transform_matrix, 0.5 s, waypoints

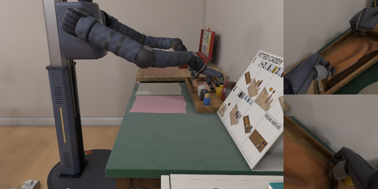R 717 -30 779, 21 -4 -98, 98 6 21, 5, tips 15 32 125, 16 62 125, 6 43 75, -10 40 66, -22 39 59. L 617 176 802, -1 -12 -99, -100 7 0, 0, tips 14 -45 125, 24 -46 124, 6 -57 127, -11 -43 56, -22 -42 51. Base. Camera 453 -1313 1150, -10 95 -29, 100 9 -3
right matrix: -0.054 0.976 0.210 0.717 0.997 0.065 -0.043 -0.030 -0.055 0.207 -0.977 0.779; gripper: 0.005; thumb: 0.015 0.032 0.125; index: 0.016 0.062 0.125; middle: 0.006 0.043 0.075; ring: -0.010 0.040 0.066; little: -0.022 0.039 0.059
left matrix: -0.065 -0.998 -0.009 0.617 -0.990 0.065 -0.122 0.176 0.122 0.001 -0.993 0.802; gripper: 0.000; thumb: 0.014 -0.045 0.125; index: 0.024 -0.046 0.124; middle: 0.006 -0.057 0.127; ring: -0.011 -0.043 0.056; little: -0.022 -0.042 0.051
base: 0.000 0.000 0.000

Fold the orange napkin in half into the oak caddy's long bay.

right matrix: -0.080 0.975 0.209 0.726 0.995 0.090 -0.038 -0.027 -0.056 0.205 -0.977 0.776; gripper: 0.006; thumb: 0.016 0.032 0.125; ring: -0.010 0.040 0.065; little: -0.021 0.039 0.059
left matrix: -0.065 -0.998 -0.010 0.618 -0.990 0.065 -0.122 0.176 0.122 0.002 -0.992 0.801; thumb: 0.018 -0.069 0.115; index: 0.020 -0.037 0.121; middle: 0.005 -0.041 0.119; little: -0.021 -0.042 0.051
